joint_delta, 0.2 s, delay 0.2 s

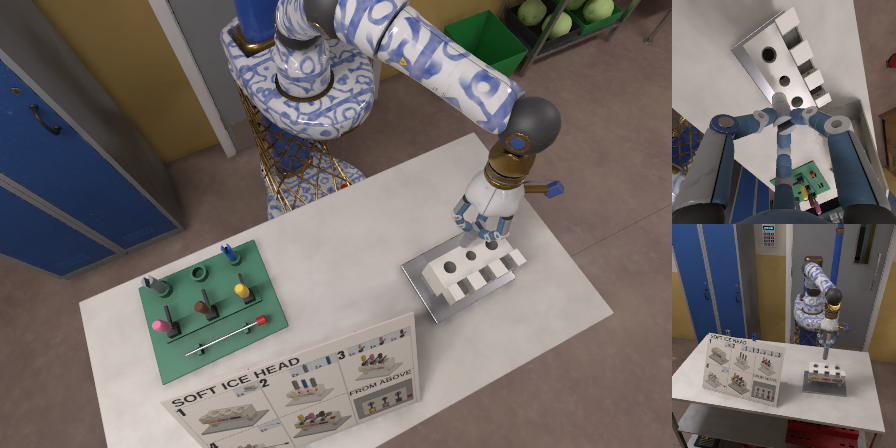R joints 18 45 42 66 -34 72 88, 656 38 242, 14 -3 -99, 41 -91 9, 18, tips 0 -18 146, 14 8 146, -15 9 146. Torso joints 577. Base. Camera 747 -327 886, -34 20 -92, 54 84 -2

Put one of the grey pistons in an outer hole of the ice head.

R386588493337461564526485t500518491i479488486m523486485 T501 B500500500
